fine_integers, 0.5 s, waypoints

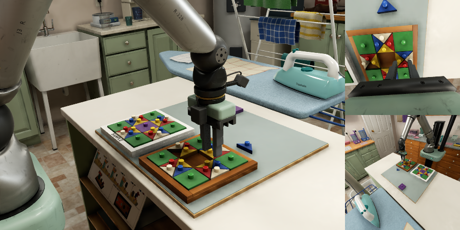R 473 -148 85, 0 0 -100, 2 -100 0, 28. Base. Camera 35 -686 473, 49 78 -40, 83 -56 -7
47302,-14756,8537,31405,239,37,2802,0,0,0

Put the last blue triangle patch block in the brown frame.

58469,-12159,7421,31420,577,-24,2802,-10,-25,0
